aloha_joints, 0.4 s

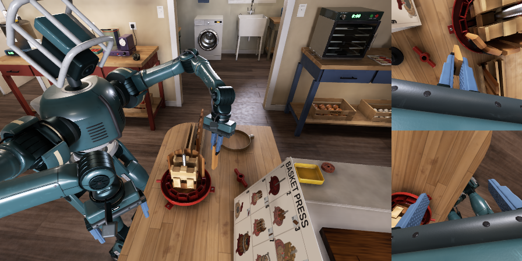R joints 134 61 -124 118 -70 85 85, 385 -272 1003, 1 1 -100, -57 -82 -1, 106. L joints 113 28 -112 83 -60 78 125, 512 112 987, -5 -16 -99, -97 22 1, 11. Torso joints 342. Base. Camera 665 -440 1504, -31 73 -61, 93 38 -2
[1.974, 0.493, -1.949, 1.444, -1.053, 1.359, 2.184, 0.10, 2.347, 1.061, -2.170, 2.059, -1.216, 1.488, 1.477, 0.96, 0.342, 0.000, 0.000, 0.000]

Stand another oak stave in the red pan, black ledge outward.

[2.019, 0.400, -2.008, 1.522, -1.073, 1.204, 2.789, 0.00, 2.347, 1.061, -2.170, 2.059, -1.216, 1.488, 1.477, 0.96, 0.342, 0.000, 0.000, 0.000]
